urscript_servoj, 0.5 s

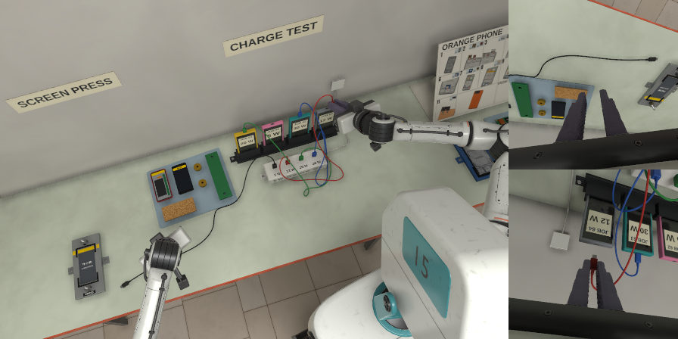R joints 95 53 -101 106 39 -58 74, 658 -256 225, 82 -3 -57, 3 100 0, 12. L joints 67 77 -59 116 69 -84 51, 490 403 190, 42 11 -90, -25 97 0, 25. Torso joints 391. Base. Camera 105 226 1215, 42 -13 -90, -44 -90 -7
servoj([1.6621, 0.9185, -1.7552, 1.8553, 0.6743, -1.0070, 1.2951]) # right
rq_move(232) # right
servoj([1.1692, 1.3391, -1.0239, 2.0208, 1.2065, -1.4675, 0.8927]) # left
rq_move(206) # left
set_torso([0.391])
set_base([0.000, 0.000, 0.0000])

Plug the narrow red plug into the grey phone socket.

servoj([1.5612, 0.8013, -1.7825, 1.8055, 0.3719, -1.1374, 1.5943]) # right
rq_move(255) # right
servoj([1.1680, 1.3407, -1.0240, 2.0214, 1.2068, -1.4650, 0.8924]) # left
